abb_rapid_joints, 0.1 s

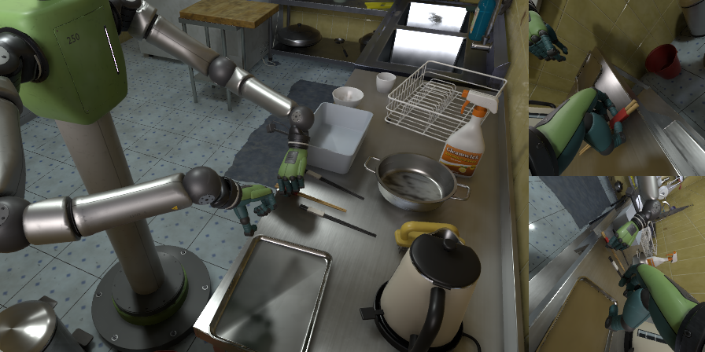R joints 55 46 -63 90 79 -48 -55, 619 -176 915, 42 -5 -91, 16 99 2, 25, tips 17 19 107, 16 74 108, 6 44 74, -10 40 66, -21 39 60. L joints 52 16 -53 53 84 -65 -90, 634 58 805, 24 -7 -97, 21 98 -2, 4, tips 18 -32 107, 18 -59 108, 6 -44 68, -10 -40 61, -21 -40 55. Camera 817 -720 1564, -25 71 -65, 95 32 -2
T_ROB_R: MoveAbsJ [55.2,45.9,-63.1,90.5,79.4,-47.6,-55.3], vmax, fine, tool0;
T_ROB_R: g_MoveTo 24.6;
T_ROB_R: Set_thumb [16.6,19.4,106.7];
T_ROB_R: Set_index [16.3,74.3,107.9];
T_ROB_R: Set_middle [6.0,43.8,74.3];
T_ROB_R: Set_ring [-9.6,40.1,65.8];
T_ROB_R: Set_little [-21.2,39.0,59.7];
T_ROB_L: MoveAbsJ [51.6,16.1,-53.0,53.3,84.1,-65.3,-89.9], vmax, fine, tool0;
T_ROB_L: g_MoveTo 4.5;
T_ROB_L: Set_thumb [17.8,-32.1,106.6];
T_ROB_L: Set_index [18.0,-59.4,108.3];
T_ROB_L: Set_middle [6.1,-43.7,68.3];
T_ROB_L: Set_ring [-9.7,-40.0,61.1];
T_ROB_L: Set_little [-20.7,-39.7,55.0];

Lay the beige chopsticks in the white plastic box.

T_ROB_R: g_MoveTo 24.5;
T_ROB_R: Set_thumb [16.4,19.4,106.8];
T_ROB_R: Set_index [16.9,75.0,107.7];
T_ROB_R: Set_middle [6.0,43.8,74.5];
T_ROB_R: Set_ring [-9.6,40.0,65.8];
T_ROB_R: Set_little [-20.7,39.2,58.8];
T_ROB_L: MoveAbsJ [52.6,17.6,-52.7,57.4,83.7,-67.1,-86.4], vmax, fine, tool0;
T_ROB_L: g_MoveTo 0.0;
T_ROB_L: Set_thumb [17.8,-35.1,104.6];
T_ROB_L: Set_index [19.1,-53.9,105.3];
T_ROB_L: Set_middle [6.1,-43.7,65.3];
T_ROB_L: Set_ring [-9.8,-40.5,58.3];
T_ROB_L: Set_little [-20.8,-39.4,53.5];
